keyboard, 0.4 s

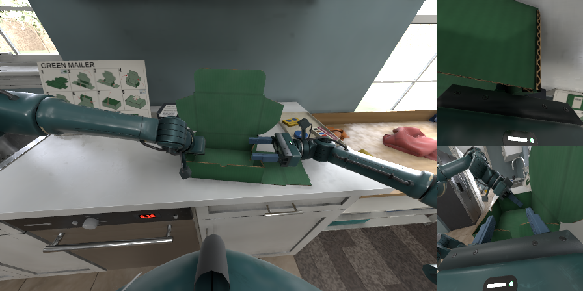R 112 302 351, -100 0 3, 3 -2 100, 66. L -91 352 393, 6 79 61, -100 0 9, 10. Base. Head -2 40. Camera 1297, 0 64 77, 100 0 0

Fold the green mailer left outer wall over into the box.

R> d6 r36 i1 q1 l2 x40 L> d1 r12 x10
